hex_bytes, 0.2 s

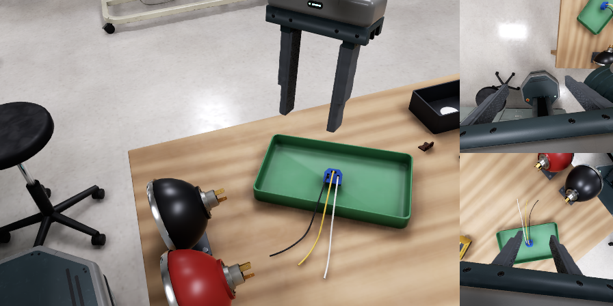R 81 363 463, -7 99 -10, -81 0 59, 61. L -249 166 765, 0 100 0, 42 0 -91, 128. Camera 563, -5 68 73, 100 8 0

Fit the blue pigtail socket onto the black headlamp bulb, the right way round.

6277CA958836859687863800801800800800800000
